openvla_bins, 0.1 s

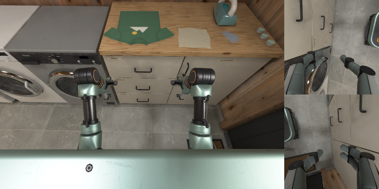R 206 -28 699, -9 17 98, 6 -98 17, 44, tips 0 -31 146, 12 30 146, -12 30 147. L -185 -28 700, 11 17 98, 2 98 -17, 44, tips 0 31 145, 12 -30 146, -12 -30 147. Base. Head 0 60. Camera 1395, 0 -50 -87

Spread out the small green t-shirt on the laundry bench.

128 126 124 128 128 128 89 128 128 128 128 128 128 128 128 128 128 126 124 128 128 128 88 128 128 128 128 128 128 128 128 128 128 128 128 128 128
